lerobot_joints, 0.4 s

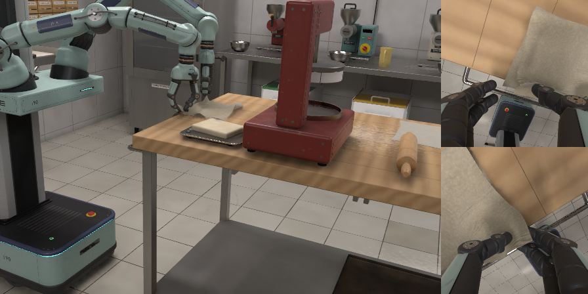R joints -40 81 -43 39 -5 94 116, 704 97 904, -3 -5 -100, -58 -81 6, 13, tips 0 -16 176, 15 26 178, -15 13 178. L joints -12 47 -32 76 -8 66 81, 699 308 937, 5 -9 -99, 41 -91 10, 68, tips 0 46 177, 15 -45 178, -15 -45 178. Torso joints 511. Camera 1608 -1516 1384, -39 86 -33, 90 43 5
{"right_j1.pos": -39.8, "right_j2.pos": 80.8, "right_j3.pos": -43.2, "right_j4.pos": 39.2, "right_j5.pos": -5.0, "right_j6.pos": 94.4, "right_j7.pos": 116.1, "right_grip.pos": 8, "right_thumb_x.pos": 0.0, "right_thumb_y.pos": -15.7, "right_thumb_z.pos": 176.2, "right_index_x.pos": 15.2, "right_index_y.pos": 26.0, "right_index_z.pos": 177.8, "right_middle_x.pos": -15.2, "right_middle_y.pos": 13.3, "right_middle_z.pos": 177.8, "left_j1.pos": -12.1, "left_j2.pos": 46.9, "left_j3.pos": -32.2, "left_j4.pos": 76.3, "left_j5.pos": -7.6, "left_j6.pos": 66.4, "left_j7.pos": 80.5, "left_grip.pos": 45, "left_thumb_x.pos": 0.0, "left_thumb_y.pos": 45.6, "left_thumb_z.pos": 176.7, "left_index_x.pos": 15.2, "left_index_y.pos": -44.7, "left_index_z.pos": 178.2, "left_middle_x.pos": -15.2, "left_middle_y.pos": -44.7, "left_middle_z.pos": 178.3, "t1.pos": 511.1}

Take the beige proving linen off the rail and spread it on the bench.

{"right_j1.pos": -39.5, "right_j2.pos": 81.1, "right_j3.pos": -43.2, "right_j4.pos": 38.8, "right_j5.pos": -5.1, "right_j6.pos": 94.6, "right_j7.pos": 116.0, "right_grip.pos": 2, "right_thumb_x.pos": 0.0, "right_thumb_y.pos": -9.4, "right_thumb_z.pos": 176.2, "right_index_x.pos": 15.2, "right_index_y.pos": 25.8, "right_index_z.pos": 177.5, "right_middle_x.pos": -15.2, "right_middle_y.pos": 6.1, "right_middle_z.pos": 177.9, "left_j1.pos": -9.5, "left_j2.pos": 45.3, "left_j3.pos": -29.9, "left_j4.pos": 77.5, "left_j5.pos": -4.5, "left_j6.pos": 64.9, "left_j7.pos": 78.0, "left_grip.pos": 45, "left_thumb_x.pos": 0.0, "left_thumb_y.pos": 45.7, "left_thumb_z.pos": 176.7, "left_index_x.pos": 15.2, "left_index_y.pos": -45.7, "left_index_z.pos": 178.1, "left_middle_x.pos": -15.2, "left_middle_y.pos": -45.4, "left_middle_z.pos": 178.0, "t1.pos": 510.9}
